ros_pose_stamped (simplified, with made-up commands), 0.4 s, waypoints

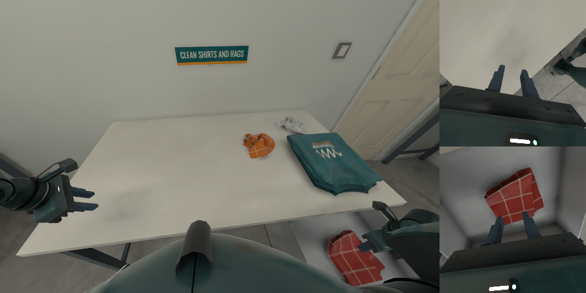R 181 -531 791, 0 -8 -100, 1 -100 8, 41. L 369 352 960, 34 -18 -93, -83 -52 -20, 34. Base. Head -7 43. Camera 112 -10 1380, 73 -9 -68, -12 -99 0
right_pose: {position: {x: 0.1812, y: -0.5311, z: 0.7911}, orientation: {x: 0.999, y: 0.003, z: 0.001, w: 0.041}}
right_gripper: {position: 0.0405}
left_pose: {position: {x: 0.3688, y: 0.3522, z: 0.9603}, orientation: {x: -0.849, y: 0.492, z: -0.193, w: 0.008}}
left_gripper: {position: 0.0343}
base: {forward: 0.0000, left: 0.0000, turn_left: 0.000}
head: {pan: -0.120, tilt: 0.750}

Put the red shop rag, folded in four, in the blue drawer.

right_pose: {position: {x: 0.1970, y: -0.5293, z: 0.7908}, orientation: {x: 0.999, y: 0.003, z: 0.000, w: 0.042}}
left_pose: {position: {x: 0.3684, y: 0.3516, z: 0.9605}, orientation: {x: -0.848, y: 0.494, z: -0.192, w: 0.010}}
base: {forward: -0.0144, left: -0.0023, turn_left: 0.001}
head: {pan: -0.122, tilt: 0.750}
